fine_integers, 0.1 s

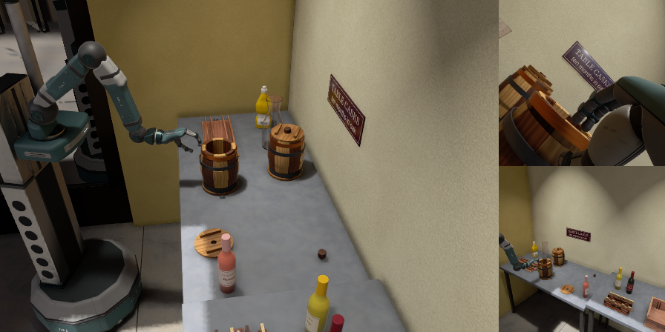R 649 91 203, 70 9 -71, 70 9 71, 38, tips 15 20 124, 24 73 125, 6 73 125. Base. Camera 1101 -1343 1169, -12 80 -58, 99 15 1
64939,9060,20300,16603,18829,7853,3782,1535,2038,12395,2368,7315,12493,636,7325,12484,0,0,0

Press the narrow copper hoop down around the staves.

64992,9082,20190,16608,18843,7838,4000,1546,1900,12392,2354,7440,12465,630,7457,12543,5,0,-3
